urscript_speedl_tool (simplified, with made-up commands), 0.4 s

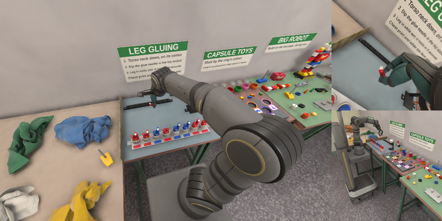R -59 433 430, -7 99 -14, -21 12 97, 4, tips 12 27 105, 14 50 106, 5 37 57. Base. Head -15 48. Camera 1378, 0 74 67, 100 0 0

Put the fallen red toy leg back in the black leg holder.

speedl(in_tool([0.004, 0.132, -0.025, 0.34, 0.55, 0.25]), a=5)
rq_move(255)
set_thumb([0.000, 0.000, 0.000])
set_index([0.000, 0.000, 0.000])
set_middle([0.000, 0.000, 0.000])
set_base([0.000, 0.000, 0.000])
set_head([0.00, 0.00])
